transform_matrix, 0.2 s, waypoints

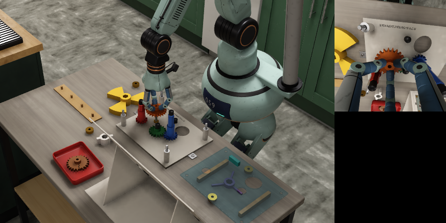R 326 -3 72, -1 0 -100, 41 91 0, 16, tips 0 -18 145, 13 8 145, -13 8 145. Base. Camera 1171 1030 1115, -51 -59 -63, -77 64 2
matrix: -0.911 0.411 -0.007 0.326 0.411 0.911 0.004 -0.003 0.008 0.001 -1.000 0.072; gripper: 0.016; thumb: 0.000 -0.018 0.145; index: 0.013 0.008 0.145; middle: -0.013 0.008 0.145
base: 0.000 0.000 0.000

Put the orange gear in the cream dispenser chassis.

matrix: -0.885 0.466 -0.007 0.326 0.466 0.885 0.005 -0.003 0.008 0.001 -1.000 0.064; gripper: 0.002; thumb: 0.000 -0.012 0.143; index: 0.007 0.003 0.142; middle: -0.007 0.004 0.141
